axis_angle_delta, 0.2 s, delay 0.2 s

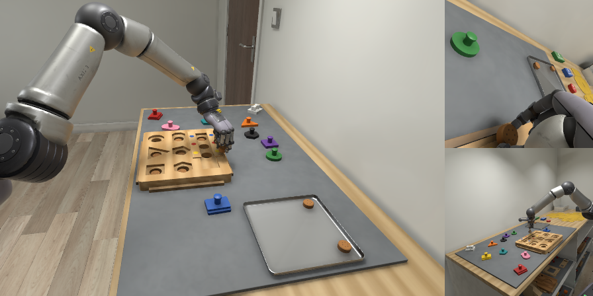R 394 -488 865, 0 0 -100, -65 -76 0, 12, tips 12 21 104, 13 55 105, 6 37 55, -9 35 48. Base. Camera -307 -514 1250, 88 4 -48, 6 -100 3

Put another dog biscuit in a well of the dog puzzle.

position: 5.8 5.9 0.0; rotation: 0.91 -0.41 -0.08 0.3; gripper: 0.0; thumb: 0.0 0.7 -0.2; index: 0.1 -0.6 -0.1; middle: 0.0 0.0 0.0; ring: 0.0 0.0 0.0
base: 0.0 0.0 0.0
